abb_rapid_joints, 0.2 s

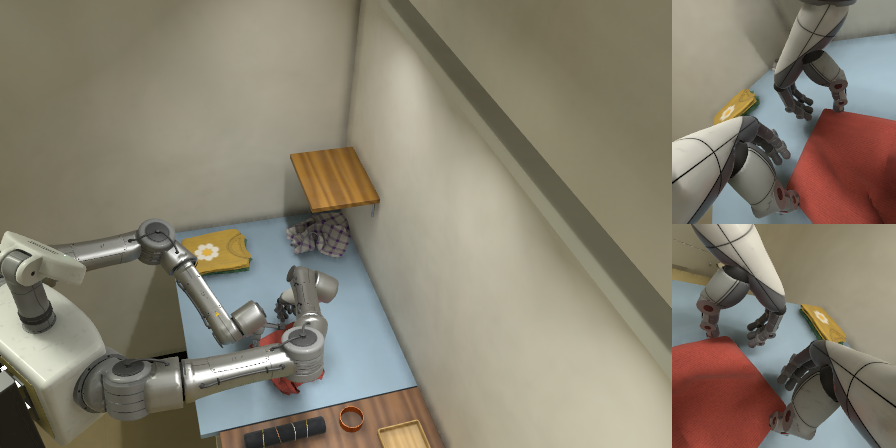R joints 74 51 -83 82 119 -54 -60, 683 -194 853, 0 -7 -100, -3 100 -7, 39, tips 14 23 134, 25 78 135, 7 78 135, -12 79 131. L joints 85 3 -92 86 63 -99 146, 567 -158 854, -5 -5 -100, -73 -68 7, 45, tips 14 -20 134, 25 -81 136, 7 -81 136, -11 -82 131. Torso joints 712. Base. Camera -293 -977 2435, 61 41 -68, 61 -79 7
T_ROB_R: MoveAbsJ [74.4,51.3,-82.7,81.5,118.5,-53.8,-59.9], vmax, fine, tool0;
T_ROB_R: g_MoveTo 38.8;
T_ROB_R: Set_thumb [14.0,23.1,134.3];
T_ROB_R: Set_index [24.9,78.0,135.2];
T_ROB_R: Set_middle [6.8,78.3,135.5];
T_ROB_R: Set_ring [-11.8,78.6,131.4];
T_ROB_L: MoveAbsJ [85.3,3.0,-91.8,86.4,63.0,-99.4,145.5], vmax, fine, tool0;
T_ROB_L: g_MoveTo 45.1;
T_ROB_L: Set_thumb [13.6,-20.1,134.2];
T_ROB_L: Set_index [25.1,-81.4,135.6];
T_ROB_L: Set_middle [6.6,-81.5,135.8];
T_ROB_L: Set_ring [-11.5,-81.6,131.1];
Set_torso [711.8];
Set_base [0.0,0.0,0.0];

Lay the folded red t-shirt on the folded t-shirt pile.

T_ROB_R: MoveAbsJ [74.0,51.0,-82.7,81.1,118.3,-53.6,-60.3], vmax, fine, tool0;
T_ROB_R: Set_thumb [14.3,23.6,134.3];
T_ROB_R: Set_index [24.8,78.1,135.2];
T_ROB_R: Set_middle [6.8,78.4,135.4];
T_ROB_R: Set_ring [-11.7,78.7,131.4];
T_ROB_L: MoveAbsJ [84.9,2.7,-92.1,85.8,62.6,-99.0,145.4], vmax, fine, tool0;
T_ROB_L: g_MoveTo 44.9;
T_ROB_L: Set_thumb [13.7,-19.9,134.2];
T_ROB_L: Set_index [25.0,-80.6,135.6];
T_ROB_L: Set_middle [6.5,-81.6,135.8];
T_ROB_L: Set_ring [-11.4,-81.7,131.1];
